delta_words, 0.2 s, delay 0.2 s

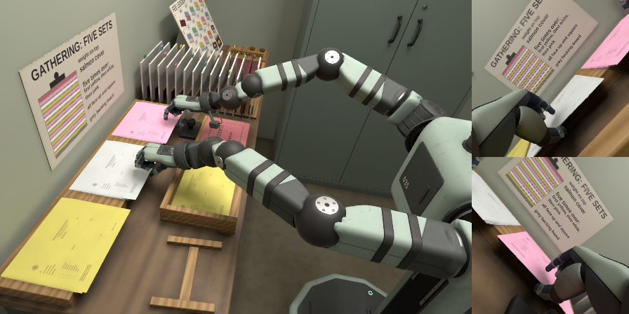R -134 563 846, -49 87 7, -86 -49 13, 16, tips 13 19 105, 13 59 105, 5 36 63, -8 34 56. L -167 563 619, -50 86 8, 86 50 -12, 16, tips 13 -19 104, 13 -59 105, 5 -37 62, -8 -34 55. Base. Camera 610, 7 63 78, 99 -11 0

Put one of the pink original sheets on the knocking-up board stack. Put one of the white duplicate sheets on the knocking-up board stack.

R right 3 up 10 near 1 tipaway 1 tipleft 6 close 8t500505499i500496499m500500498r500500499 L right 3 up 10 near 1 tipaway 1 tipleft 6 close 6t500496500i500503500m500500499r500500500 B500500500
